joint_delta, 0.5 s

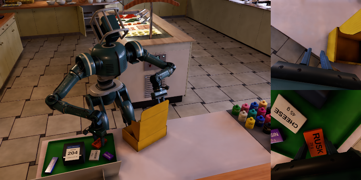R joints 29 61 -47 105 62 -85 108, 393 -338 779, -1 0 -100, -96 -29 1, 54. L joints 51 45 -66 121 39 -83 67, 465 147 880, 50 -8 -86, -4 -100 7, 30. Torso joints 386. Base. Camera 1406 -795 1790, -69 52 -50, 61 79 -2

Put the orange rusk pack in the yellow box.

R524517521532531457509497 B500500500
